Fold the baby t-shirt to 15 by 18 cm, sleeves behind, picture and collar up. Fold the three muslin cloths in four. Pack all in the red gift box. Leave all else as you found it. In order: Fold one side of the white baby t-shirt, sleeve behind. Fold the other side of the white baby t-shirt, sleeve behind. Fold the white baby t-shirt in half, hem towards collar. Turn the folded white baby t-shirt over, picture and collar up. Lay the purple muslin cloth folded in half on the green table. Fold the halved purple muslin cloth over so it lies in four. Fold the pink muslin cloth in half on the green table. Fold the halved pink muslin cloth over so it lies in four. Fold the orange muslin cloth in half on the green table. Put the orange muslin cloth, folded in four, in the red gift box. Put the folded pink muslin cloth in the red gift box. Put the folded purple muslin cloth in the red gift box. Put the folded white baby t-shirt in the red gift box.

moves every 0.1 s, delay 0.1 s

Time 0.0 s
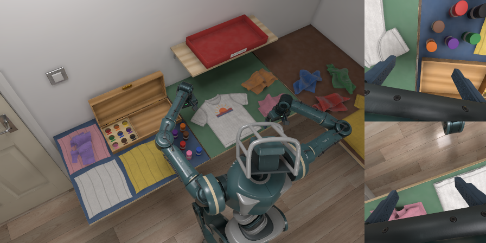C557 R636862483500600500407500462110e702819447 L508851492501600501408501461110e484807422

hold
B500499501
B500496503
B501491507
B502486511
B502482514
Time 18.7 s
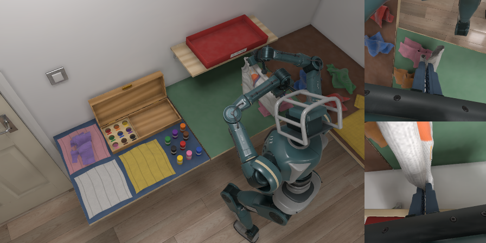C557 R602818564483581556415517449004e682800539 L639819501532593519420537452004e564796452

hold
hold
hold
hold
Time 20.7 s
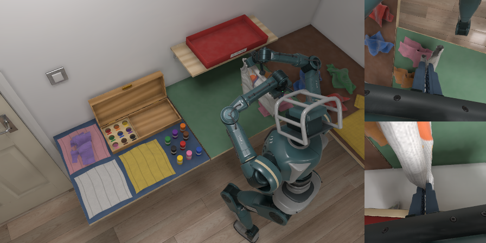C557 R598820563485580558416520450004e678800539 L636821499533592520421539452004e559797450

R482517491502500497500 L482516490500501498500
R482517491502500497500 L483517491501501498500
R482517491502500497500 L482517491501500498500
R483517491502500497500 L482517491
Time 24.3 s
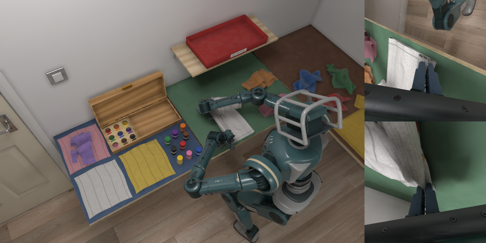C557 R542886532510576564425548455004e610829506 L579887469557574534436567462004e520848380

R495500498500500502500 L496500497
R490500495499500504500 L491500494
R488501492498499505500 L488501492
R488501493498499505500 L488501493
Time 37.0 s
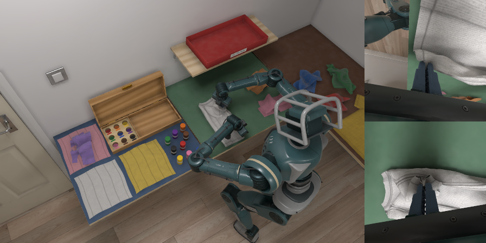C557 R566876522516597521579500438004e631816529 L596883483543586526449500586003e524844411

R491510494508489495500 L496503496504500494500
R492511494508490495500 L495505496504500494500
R492512495508490496500 L495505497503500494500
R494510496507492497500 L496504497503500495500
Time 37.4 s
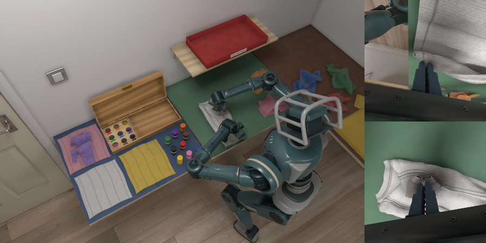C557 R562880520519592534587500451004e623817523 L594884481551581530449500586003e522847404

R496507497505494498500 L497502498502499496500
R498504499503497499500
L500501500
hold
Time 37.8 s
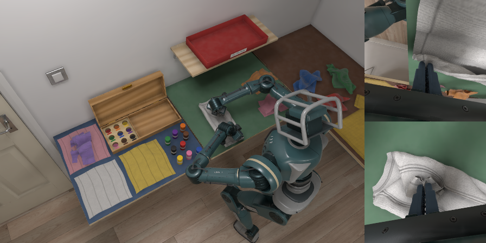C557 R560883519519588543591500459004e620818519 L592885480555577533448500586003e522849399

hold
R501499501499502500500
R502498503498505501500 L501499501
R503496506497508502500
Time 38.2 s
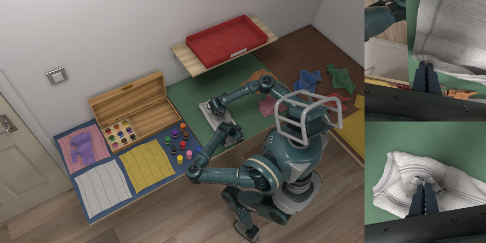C557 R560883519519588542591500458004e620818520 L593886480555577533448500586003e522849399

R503495507496510503500 L501499501
R503495507496511503500 L501500501
R503495508496511502500 L501500501
R503495508496511502500 L501500501
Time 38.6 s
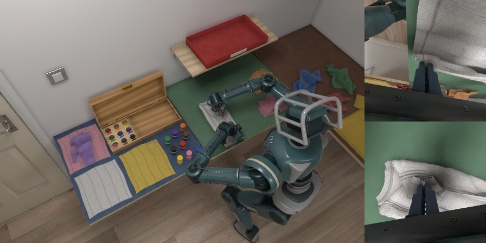C557 R561881522521591535584501446004e622818522 L593885480555577533448500586003e522849400

R504495507496511503500
R504495507497510503500 L501499501
R503495507497510502500 L502499501
R502496506497509502500
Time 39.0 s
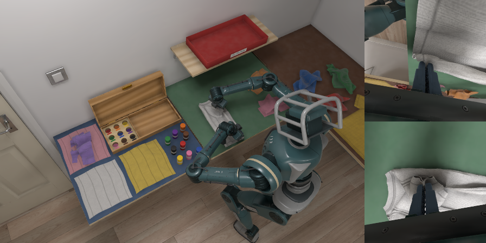C557 R563879525523594526575501434004e625819524 L593885481555577533448500586003e522849400

R502497504498506502500
hold
hold
hold
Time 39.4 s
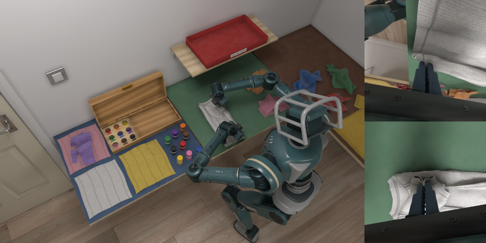C557 R564878526523595521568500427004e626819525 L594885481555577533448500586003e523849401

R497502499503498497500 L499501499501501499500
R495505497505496495500 L499502499
R494507494507495493500 L498502499501500499500
R495506495507496493500 L498502499500500498500
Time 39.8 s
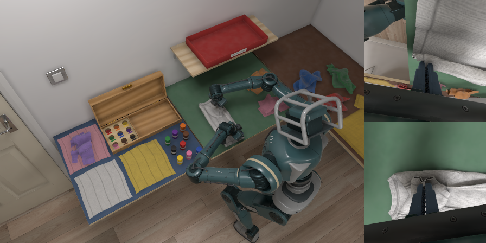C557 R563879526525593525570500429004e623819523 L594885481556576533449500586003e523849400

R494506495507496494500 L498502498500500498500
R494506496507496495500 L499502498501500499500
R497504497504497496500 L500501499
R499501499e496498496
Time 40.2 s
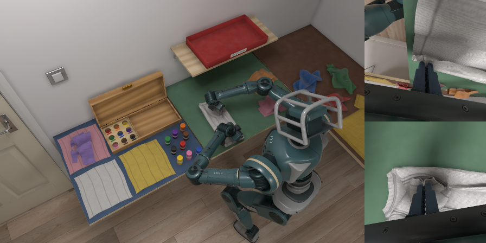C557 R560881524532587536574500433004e616821516 L593886480557575534449500586003e522850398

Re499497500
hold
hold
R500500500500500500524 L500500500500500500519
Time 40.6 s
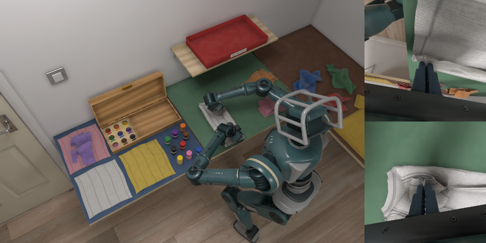C557 R560882523533587537575500434004e615820515 L593886480557574534449500586003e522850397

hold
hold
hold
hold
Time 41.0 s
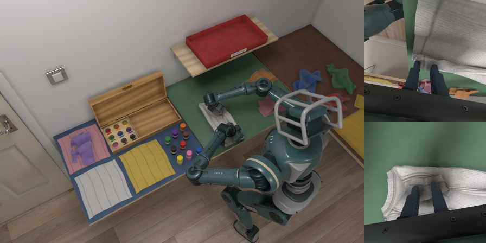C557 R560882523533586538575500434027e615820515 L593886480557574534449500586022e522850397

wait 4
R496502498499499501500 L496500498
R491504494497498503500 L492501495
R487504491496497504500 L488501492
R485502489494498505500 L487500491
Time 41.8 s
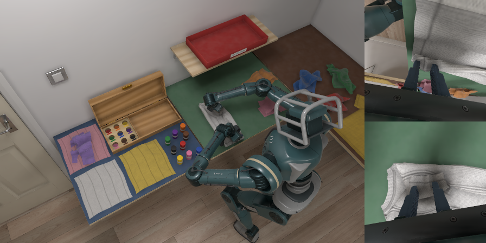C557 R558882522531588536576500435028e615821514 L591886479557574534449500586022e522850396

R484499488493499505500 L486497490499498501500
R486495487492501506500 L486494490497496503500
R489490488493502506500 L488489490496494506500
R493487490494504506500 L489487490495492508500
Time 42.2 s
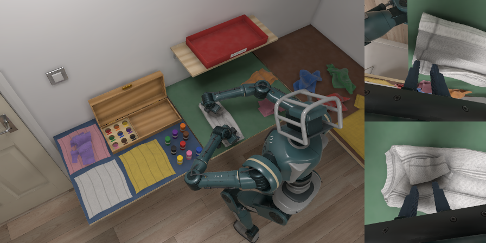C557 R552882517524593528577499436028e613821513 L585885475555576535446500584022e520848390

R498487491494505506500 L491486490494491508500
R503488493495506506500 L492487490494491507500
R506488494495508506500e514492515 L492487491494490506500
R507487494495510506500 L493487492494489506500
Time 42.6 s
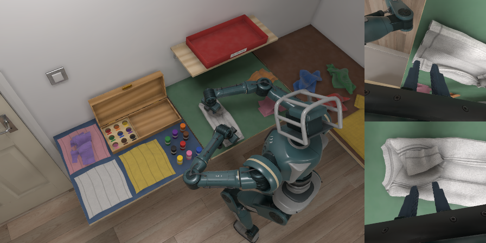C557 R551877513517597519572501431028e616819516 L581879471541584534436500577022e518841389

R509487495496511505500 L494488493493488506500
R512488495496512504500 L494488493492487506500
R516487495496514504500 L495487493492486506500
R518487496496515503500 L496487494493486506500
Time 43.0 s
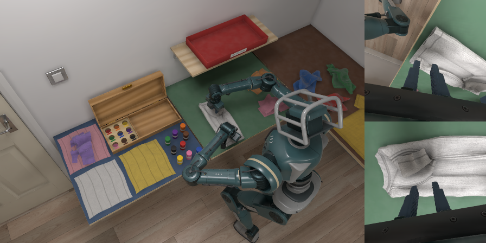C557 R554871511511599511560502420028e623817522 L578874468528591532423501564022e517835392

R516490498496512502500 L497490496494488505500
R512493500497509502500 L498494497495491503500
R506496500499505501500 L500497498
R502499500 L500499499499499501500
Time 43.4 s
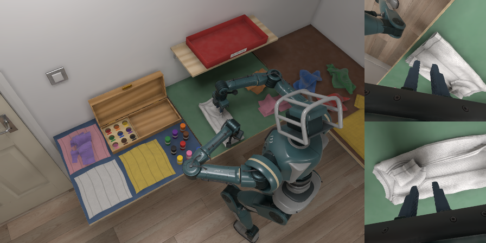C557 R561867510508600504545500411028e630816528 L577870466516595528413500550022e517831397

hold
L500500501500500500500
hold
L500500500
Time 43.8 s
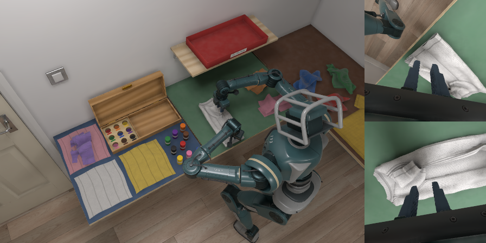C557 R561867510508600504544500410028e630816528 L577869465515595527413500549022e517830398

R504500497499500501504 L499501499500502500510
R511500493498499504500 L497501499501504499500
R518501488496498507500e526501516 L495501500501507499500
R524502483494498510500 L493502500501510499500e498498490
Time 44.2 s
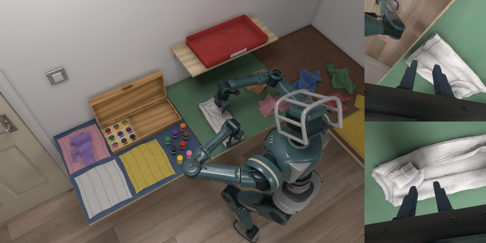C557 R563867509507600503544500410032e633816530 L576870465516595527414500550031e517831396

R527503480494498511500 L493504500501511499500
R527504480494498510500 L493505499501511499500
R526507480494498509500 L494507499501511500500
R523507480495498508500 L494507500501511500500
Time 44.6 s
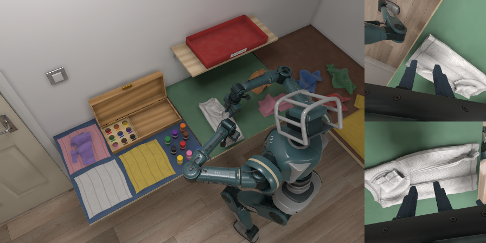C557 R574868501490599495547500412032e647819537 L573871465522594525423500564032e516831392

R521508479495498507500 L495508501500511499500
R519509478495498507500 L496509501500510499500
R517511478496498506500 L498510501500509500500
R515512478497499505500 L499511502500509500500
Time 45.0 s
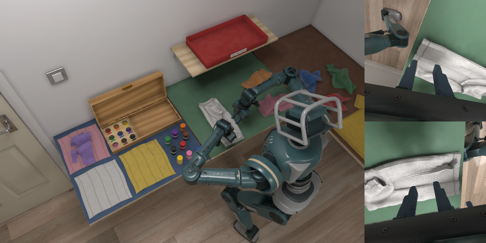C557 R583872492478597488549500413032e658824540 L571875465526594522434500575032e516833391

R514515478497499504500 L499513502500509500500
R513519479497499503500 L499515502500508500500
R511519482498499502500 L499514502500507500500
R508515486499499501500 L500511501500505500500
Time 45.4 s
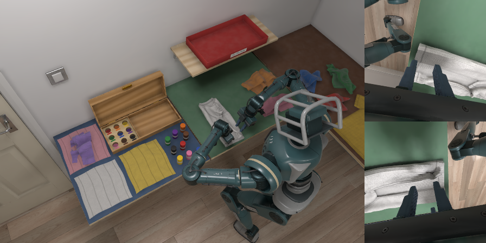C557 R589878483472595484551500414032e662830541 L571880466529594519445500583032e517836392

R505510492499499501500 L500507501
L500503500501501500500
hold
hold
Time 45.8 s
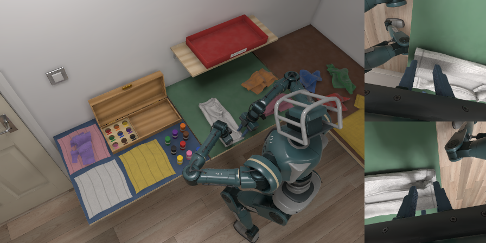C557 R591883479471594482552500414032e663833540 L571883467530594518449500586032e517837392

hold
R500502500 L500501501
R499504500 L500504501
R499507500 L500507500
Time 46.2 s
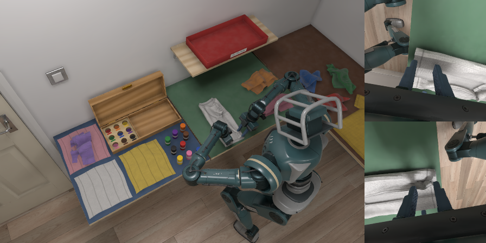C557 R591884479471594482552500414032e663833540 L571884467530594518449500586032e517837392

R499508500 L500508500
R500509500 L501508501
R500509500 L501509501
R499509500e500502500 L500509501
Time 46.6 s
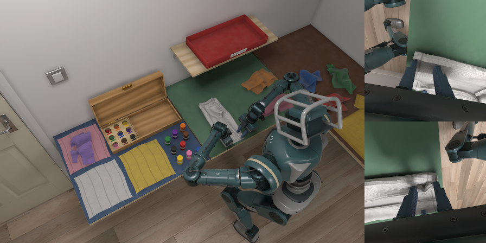C557 R591887479471594482552500414032e663835540 L571887467530594518449500586032e518839392

R499508500e499499500 L500508501
R499506500e500501500 L500506501
R499504500 L500505500
R499503500
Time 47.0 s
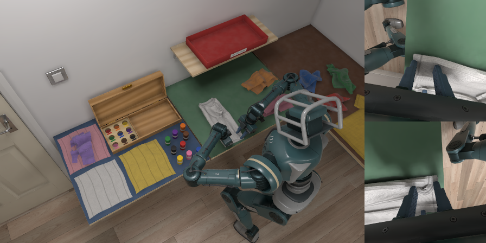C557 R590890479471594482552500414032e662835540 L571889467530594518449500586032e518840392

L500504500
hold
R500502500
R500502500500500500490 L500504500499500500490
R500502500500500500490 L500504500499500500490
R500502501500500500490 L500504500500500500490
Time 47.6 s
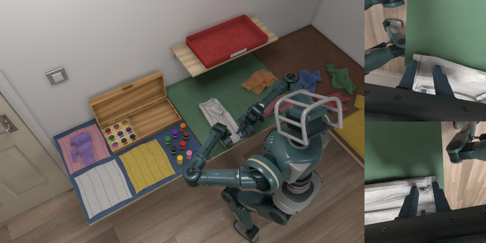C557 R590890479470594482552500414023e662836540 L571890467530594518449500586028e518840392

L500504500500500500495
hold
R500502500
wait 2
R500502500500500499491 L500504499499500500491
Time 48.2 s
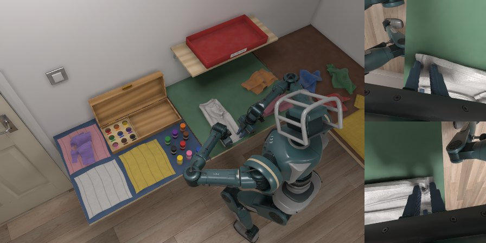C557 R590890479470594482552500414018e663836540 L571890467530594518449500586019e518840392

R500502500500500499491 L500504499499500500491
R500502501500500500495 L499504500500500501495
L499504500500500501495
hold
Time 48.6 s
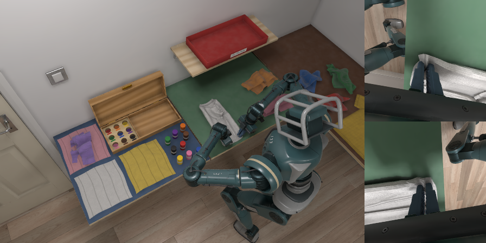C557 R590890479471594482552500414004e662836540 L571890467530594518449500586005e518840392

hold
hold
R500502501500501499490
hold
hold
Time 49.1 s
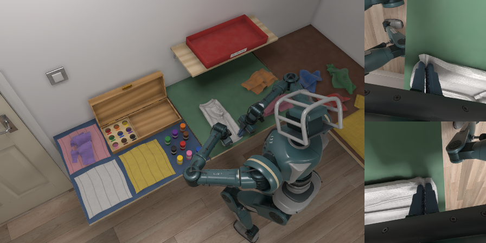C557 R590890479471594482551500414004e663836540 L571890467530594518449500586004e518840392

R500502500
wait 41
R500496501 L499499501
R499490502 L498492502
R498484504 L497485504
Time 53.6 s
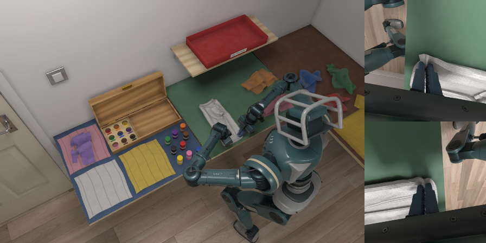C557 R590889479471594482551500414004e662835540 L571889467529594518449500586004e518840392

R497479505 L497479505
R496478507 L496478507
R495480508501500500500 L495480507
R494482509 L494482509
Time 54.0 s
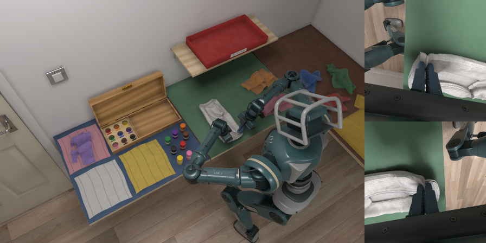C557 R589881481471594482551499414004e662831540 L569881470529594518449500586004e518837394

R493483510 L494483510
R493484512 L493483512
R492484514 L492485514
R491486516 L491486516
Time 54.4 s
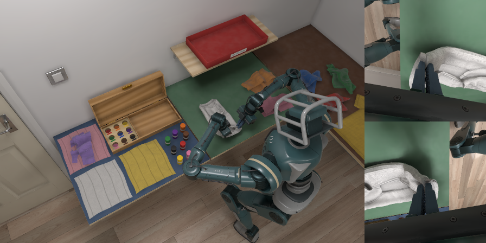C557 R587874485471594483551500414004e662827541 L567875473529594518449500586004e518833398

R490487518 L491487518e501491513
R490490519 L490489519e502490515
R490492519 L490492519
R489494519 L490494519
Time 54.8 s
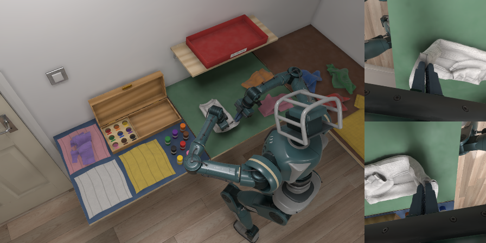C557 R583868493471594482551500414004e663825541 L563868481529594518449500586004e518830404

R489496519 L489496519500499500500
R489497520 L489497520
R489497520e499497500 L489497520
R489498520e499497500 L489498520
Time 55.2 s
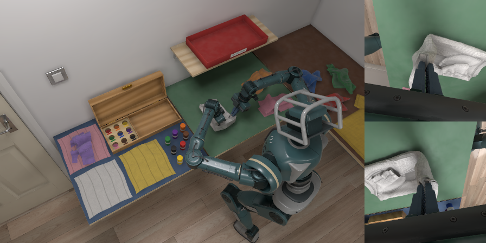C557 R578866501471594482551499414004e663824541 L559866490530594517449500586004e520829410

R489500520e499499500 L489500520
R489503520e498501500 L489503519500500500500
R488505519499500500500 L489505519499500500500
R489508519498500499500 L489508519498500499500
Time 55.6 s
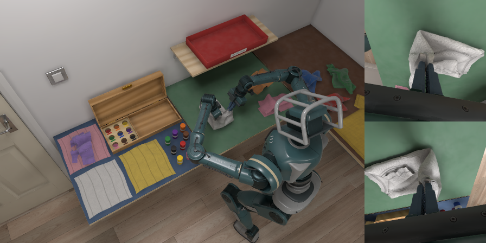C557 R574866510471594482551499414004e662823541 L554866498530594517449500586004e523828417

R490510519498500499500 L490509519498500498500
R491513517498500498500 L491513517497500498500
R491513515498501498500 L492514515497500499500
R492515513497501498500 L493516513497500499500
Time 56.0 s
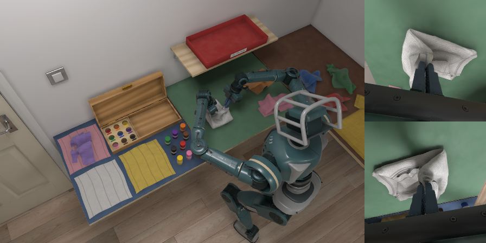C557 R569870518473594479552495415004e659826541 L550870506532594514449505586004e527829425

R493517511497500499500 L494517511498500498500e510503514
R495516508498500499500 L495515508498499498500e508501511
R498512506499500499500 L497511505
R499506503499500499500 L499506502499500500500
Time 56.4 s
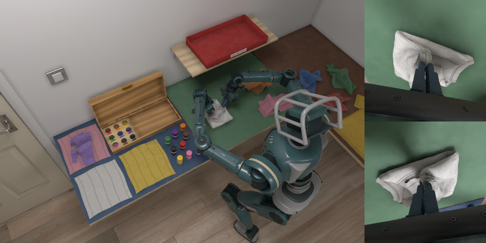C557 R567876522475594475551491415004e656829540 L547877511535593510449510586004e532830431

L500502501
hold
hold
R500500500
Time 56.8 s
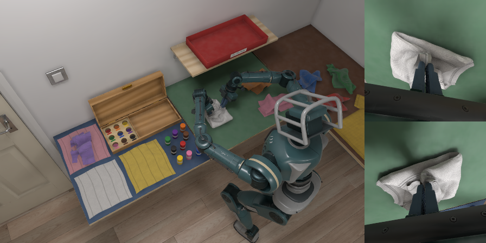C557 R566878523476594474551490415004e656829539 L547878512535593509449511585004e533831432

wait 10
R499497502502500501500 L498498502502500501500
R498495504504500503500 L497495504504500503500
R496493506506500504500 L496493506506500504500
R495493507506500504500 L496493508507500504500
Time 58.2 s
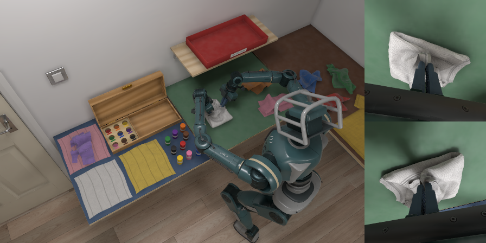C557 R566877524473594478551494414004e656829540 L546877513532594513449506586004e532830431

R495495508506500504500 L495495508506500503500
R495498508505500503500 L495497508504500503500
R495500508 L494500508503500502500
R495503508501500501500 L495503508
